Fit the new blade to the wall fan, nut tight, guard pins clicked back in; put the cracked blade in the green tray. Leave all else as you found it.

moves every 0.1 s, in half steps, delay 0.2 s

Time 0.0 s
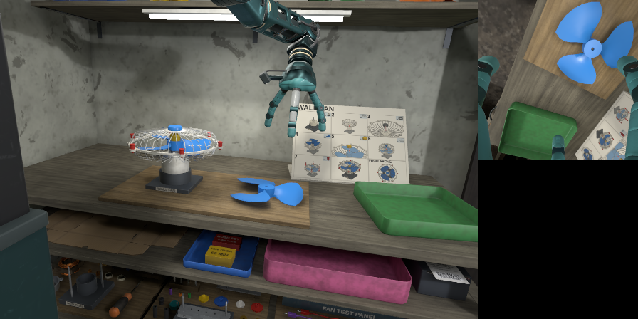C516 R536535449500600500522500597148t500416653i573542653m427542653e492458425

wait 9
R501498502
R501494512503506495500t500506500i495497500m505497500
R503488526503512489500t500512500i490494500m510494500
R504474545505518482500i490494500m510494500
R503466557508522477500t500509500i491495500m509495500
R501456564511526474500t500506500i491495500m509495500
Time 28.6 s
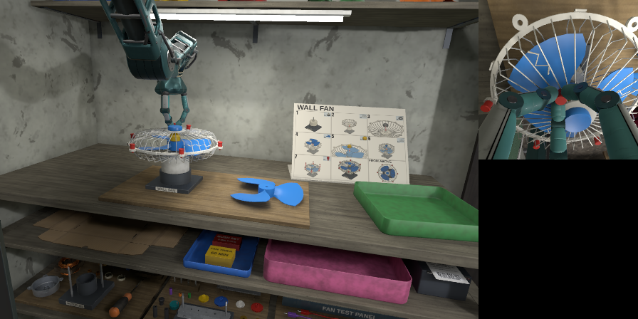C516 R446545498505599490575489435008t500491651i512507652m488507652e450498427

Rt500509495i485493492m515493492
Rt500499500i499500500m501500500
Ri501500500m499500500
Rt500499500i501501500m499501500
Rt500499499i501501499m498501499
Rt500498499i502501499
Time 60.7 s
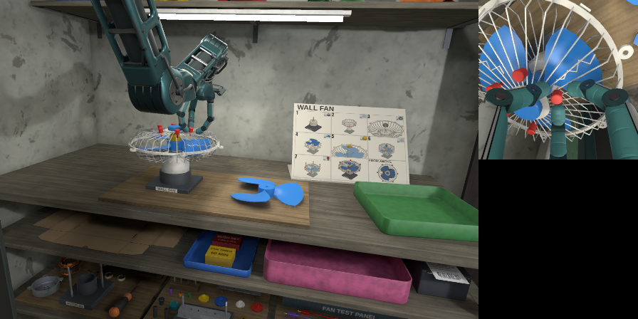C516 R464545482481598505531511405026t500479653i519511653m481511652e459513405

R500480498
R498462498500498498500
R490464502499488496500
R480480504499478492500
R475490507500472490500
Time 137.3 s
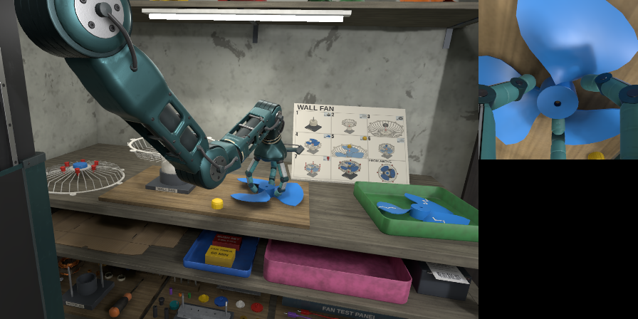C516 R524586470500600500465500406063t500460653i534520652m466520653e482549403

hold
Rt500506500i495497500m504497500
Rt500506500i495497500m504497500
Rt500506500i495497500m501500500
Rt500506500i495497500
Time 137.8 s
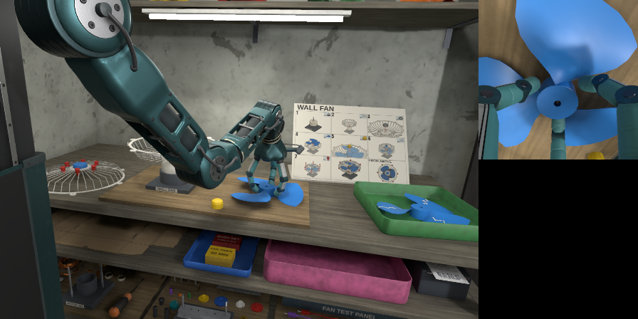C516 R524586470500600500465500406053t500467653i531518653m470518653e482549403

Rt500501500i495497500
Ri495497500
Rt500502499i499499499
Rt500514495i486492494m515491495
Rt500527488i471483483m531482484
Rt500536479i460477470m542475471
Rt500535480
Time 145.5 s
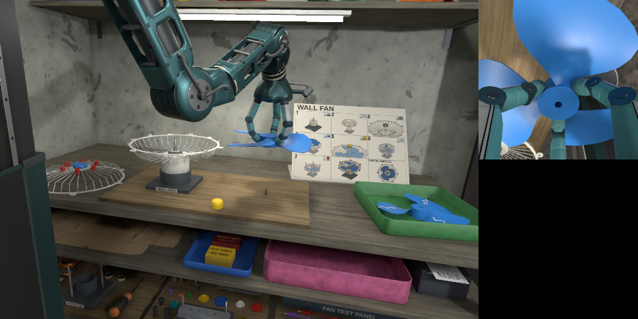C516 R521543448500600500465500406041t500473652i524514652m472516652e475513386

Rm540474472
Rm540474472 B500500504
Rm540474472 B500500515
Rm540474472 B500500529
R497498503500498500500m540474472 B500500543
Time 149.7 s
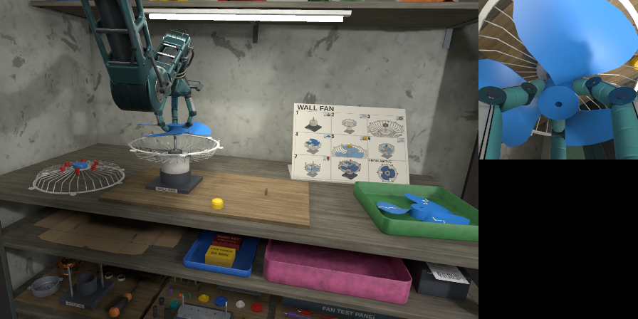C516 R451545485500600500526500403041t500473652i524514652m472516652e449513408

R500510500m539473472
R500508500m539473471
Rm539473471
Rm539473471
Rm539473472
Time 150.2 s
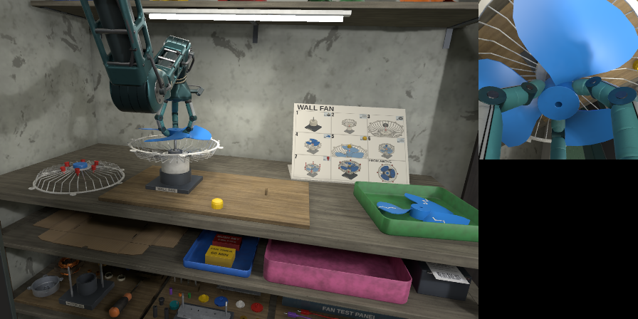C516 R452548485500600500526500403041t500473652i524514652m472516652e449513407

Rm539473471
R500504500m539473471
R500516500m539473471
R500526498m539473471
R500528498m539473472
R500526498m539473471
R500522500m539473471
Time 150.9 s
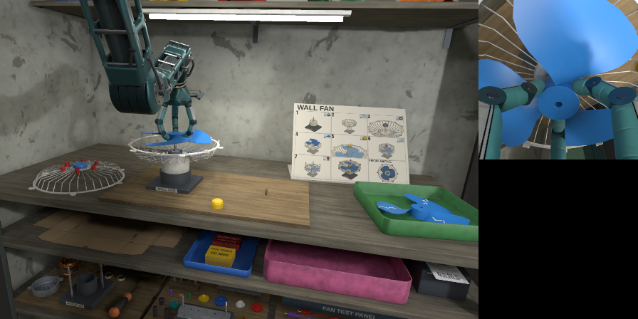C516 R452552485500600500526500404041t500473652i524514652m472516652e449514406

R500516500m539473471
R500512500m539473472
R500508500m539473471
Ri462478473m539473472
Rm539473472
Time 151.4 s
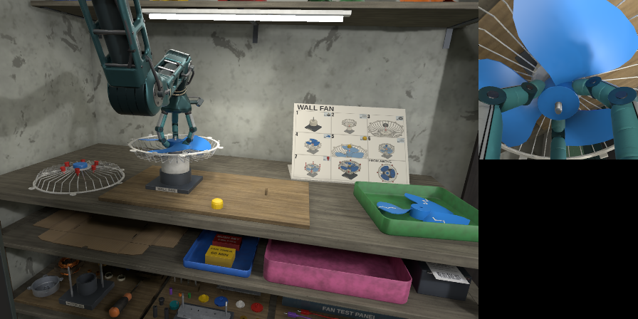C516 R452557485500600500526500403041t500473652i524514652m472516652e449514405

Rm539473471
Rm539473471
Rt500520491i476486488m524483488
Rt500502500i497498500m503498500
Rt500499500i501500500m499500500
Rt500499500i501501500
Rt500499499i501501499m499501499
Rt500498500i502501500m499501500
Rt500490500i508505500m493504500
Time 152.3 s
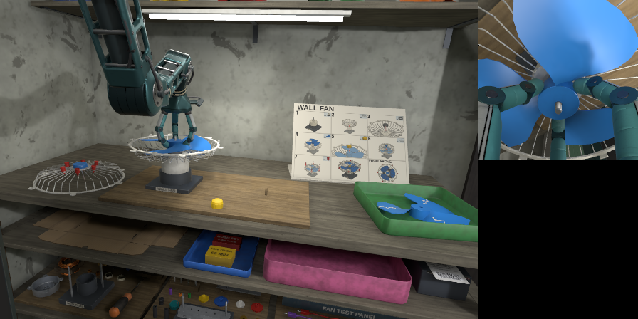C516 R452557485500600500526500403046t500471653i526515652m470517652e449514405

Rt500488500i510506500
R500500500t500492500i508505500m495503500
Rt500498500i503502500m499500500
Rm502499500
hold
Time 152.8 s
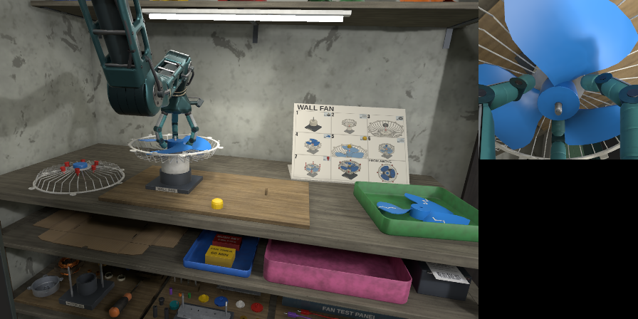C516 R452557485500600500526500403065t500460652i535520652m463521652e449514404

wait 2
R500478500
R504458497
R516448485500494500500
R530456466500490500500
R549474444500482500500
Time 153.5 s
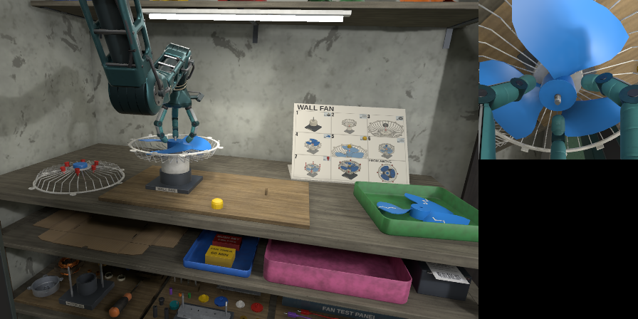C516 R452552485500600500527500404063t500461652i535520652m465520652e449514405

R564492427500478500500
R571502420498474500500
R571502420498474500500
R571502420498474500500
R571504420498476500500
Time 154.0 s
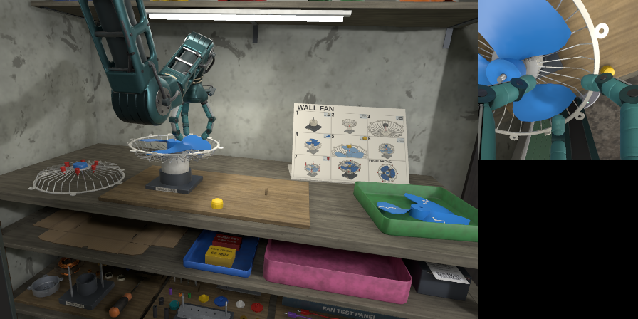C516 R467547468500600501544501410063t500461652i535520652m465520652e454517397

R571504422498474500500
R568510425498476498500
R552538442498482498500
R534570463498488500500
R515594483
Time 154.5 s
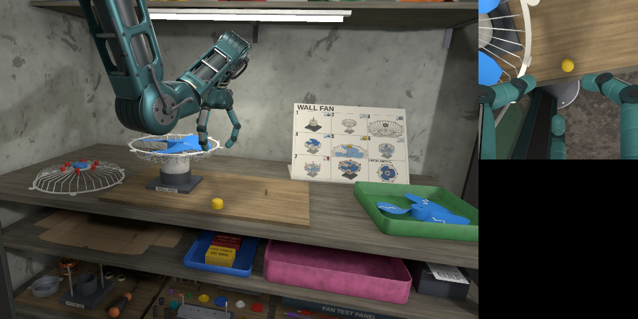C516 R485549448500600501563500422063t500461652i535520652m465520652e459520387

R505602495
R500594500500500498500
R500580500
R500554500
R500532498
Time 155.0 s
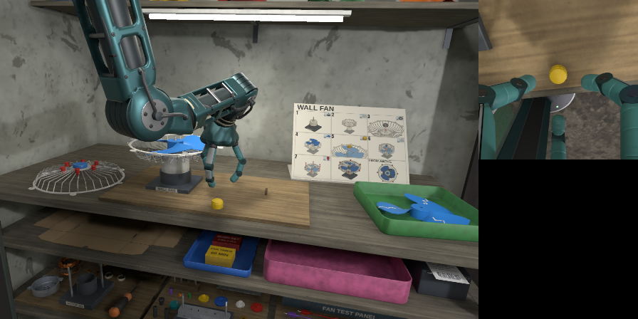C516 R488571444499600499566500425063t500461652i535520652m465520652e457521382

R500514500
hold
hold
R500498500
R500502500t500502500i498499500m502499500
R500518498t500508500i493496500m507496500
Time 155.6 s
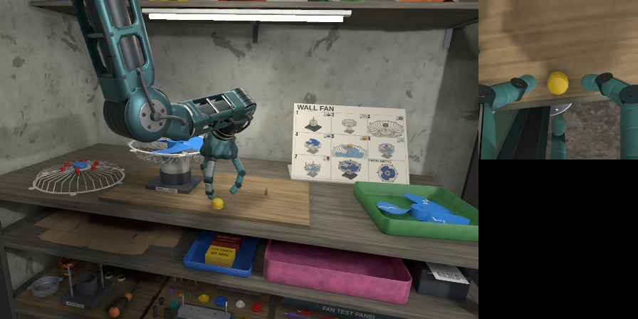C516 R488579445500600500566500425063t500461652i535520652m465520652e457521381

R500534498t500501500i499500500m501500500
R498536498t500509498i488493497m512493497
R500528500t500502500i499499500m501500500
R500522502t500504501i497498501m503498501
R500518502t500500501
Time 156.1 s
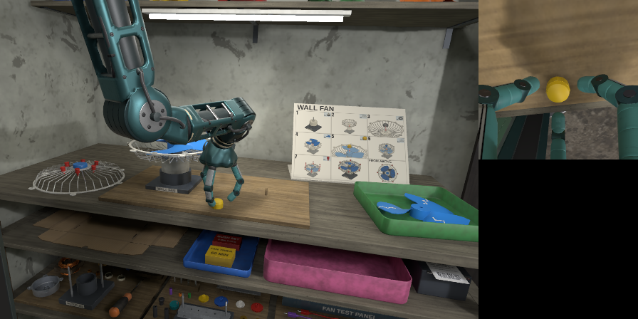C516 R487585444500600500566500425048t500467652i528516651m472516651e457521381

R500510500t500513496i483490494m517490494
Rt500502500i499499500m501499500
Rt500506499i493496498m507496498
Rt500495502i507504503m493504503
Rt500500501i501501502m499501502
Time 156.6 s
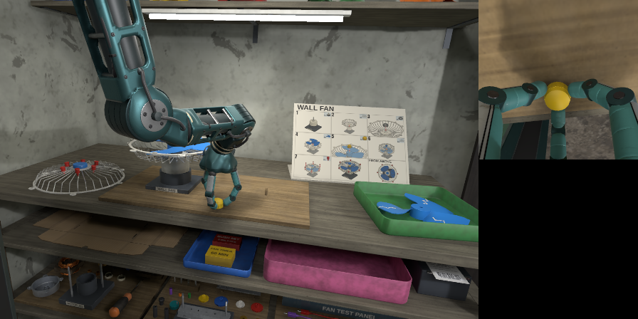C516 R488588444500600500566500425032t500475651i521512650m479512650e457521381

Rt500503501i499499502m501499502
Rt500504500
Rt500505500i495497500m505497500
Rt500505500i495497500m505497500
Ri495497500m505497500
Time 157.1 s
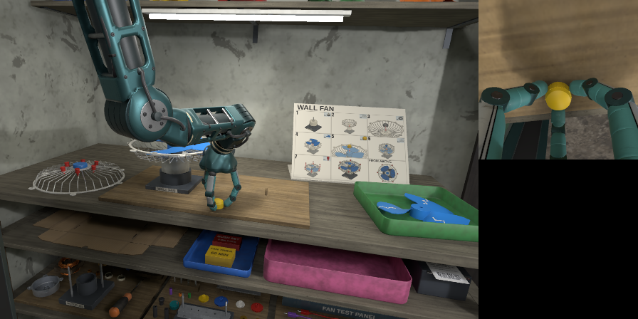C516 R488588444500600500566500425031t500477652i521512653m479512653e457521381

Rt500504498i494497497m506497497
Rt500511494i484491491m516491491
Rt500519490i475486484m525486484
Rt500521489i474485482m526485482
Rt500520490i474485483m526485483
Rt500519490
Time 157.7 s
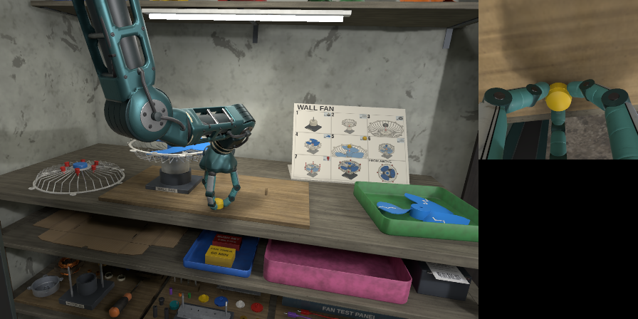C516 R488588444500600500566500425025t500480652i518510652m482510652e457521381

Ri475486484
hold
hold
R500482500
R500462500
R500436500
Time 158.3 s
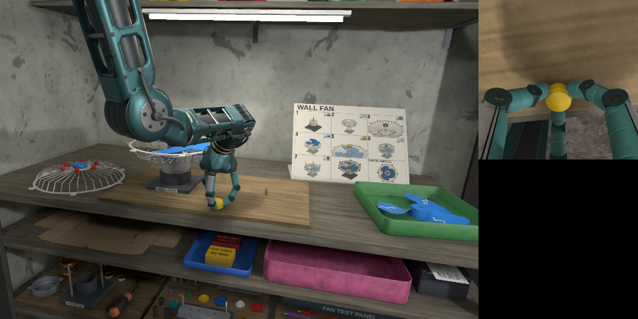C516 R488588444500600500566500425024t500480651i517510652m482510652e457521381

R500416500
R500402500
R500396500
R500394500
R499398504500498500500
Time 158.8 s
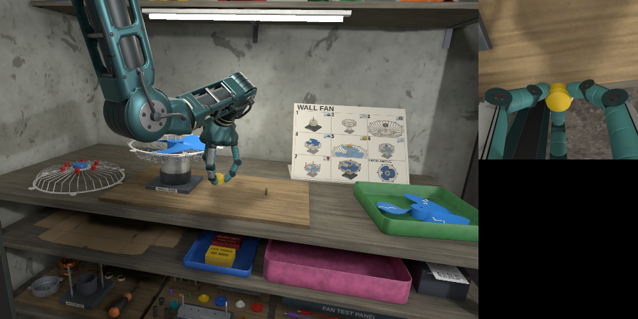C516 R488571444500600500566500425024t500480651i517510652m482510652e457521381

R487418517500490500500
R473440531498480502500
R458470546498472502500
R449490556498466500500
R446500559500464500500
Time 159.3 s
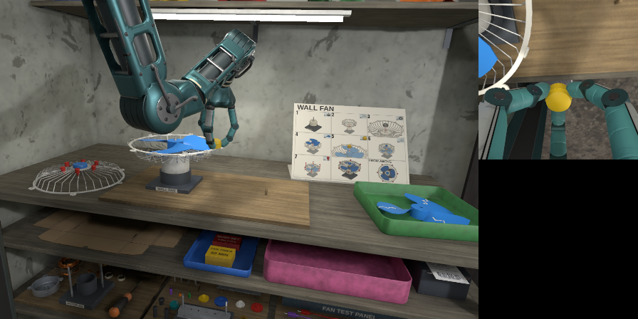C516 R484546449500600500573500431024t500480651i517510652m482510652e461519388

R448500558500464500500
R448500558500464500500
R448498558500462502500
R448498558502462502500
R448500558502464502500
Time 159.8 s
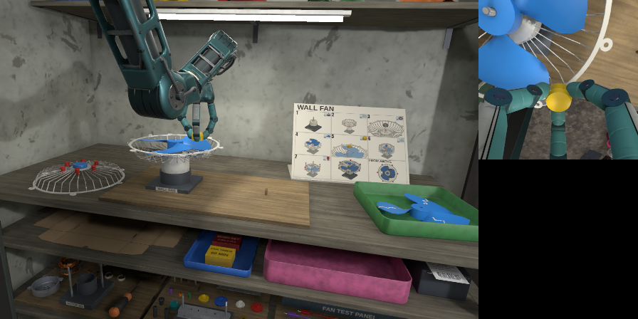C516 R470546464500600499591499459024t500480651i517510652m482510652e461515400

R446500559500464500500
R448500558500464500500
R453498553502468500500
R461500544502472502500
R474502527500482502500
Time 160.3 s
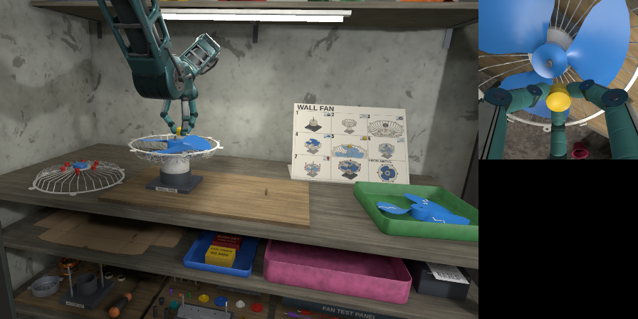C516 R456546479500600499600500491024t500480651i517510652m482510652e458507415

R488504512500492500500
R495504505502496500500
hold
Ri475487485
hold
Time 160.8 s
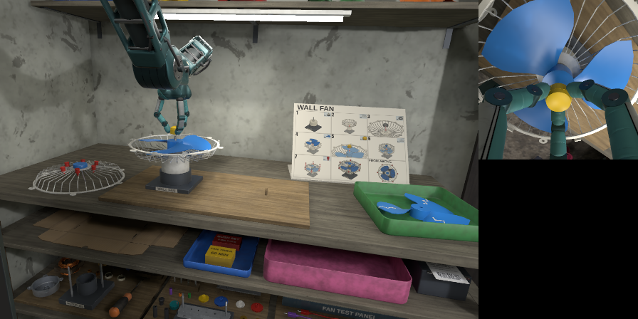C516 R451547485500600500600500503024t500480651i517510652m482510652e456502422

hold
R500506500
R500512500
R500516500
R500514500
R500512500
R500510500
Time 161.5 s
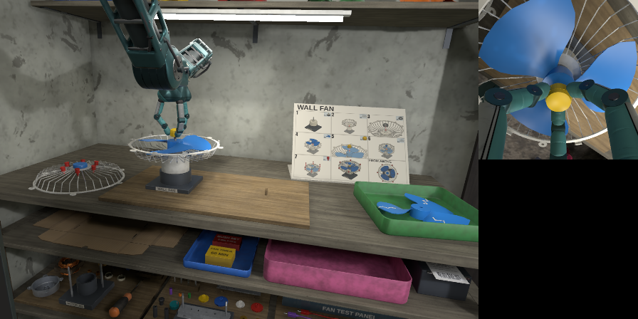C516 R451549485500600500600500503024t500480651i517510652m482510652e455502422

Ri475487485
Rt500517492i477488487m524486485
Rt500519491i475487485m526485483
Rt500517492i477488487m524486485
R502502500500504500500t500519491i475487485m526484483
